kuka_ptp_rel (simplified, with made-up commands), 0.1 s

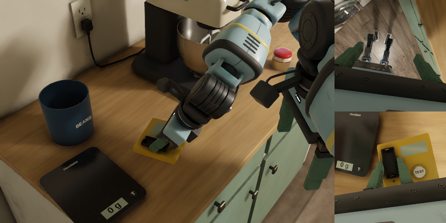R joints -10 136 39 117 -102 65 -84, 558 -320 96, 50 -27 -82, -47 -88 0, 30. L joints 159 0 -78 80 -53 105 -91, 359 -71 303, 0 0 -100, 0 -100 0, 110. Torso joints 353. Camera 595 307 723, -7 -76 -65, -100 9 0

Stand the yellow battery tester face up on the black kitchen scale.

R: PTP_REL {A1 -3.39, A2 0.22, A3 3.11, A4 -3.51, A5 0.02, A6 -1.31, A7 -5.33}
R: GRIP(0.0)
L: PTP_REL {A1 -0.07, A2 -0.11, A3 -0.06, A4 -0.01, A5 -0.04, A6 -0.07, A7 0.03}
